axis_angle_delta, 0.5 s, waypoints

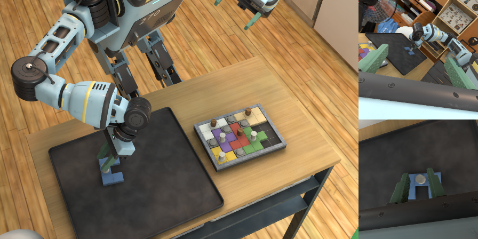R 418 -511 889, -20 -56 -81, -94 34 -1, 34. L 404 46 1125, 18 -98 -7, -91 -19 36, 110. Base. Camera 1064 -821 1984, -44 42 -79, 69 72 0

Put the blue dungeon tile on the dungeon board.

right position: 0.0 -0.1 -3.3; rotation: -0.17 -0.22 0.96 0.2
left position: 0.0 0.0 0.0
base: 0.0 0.0 0.0
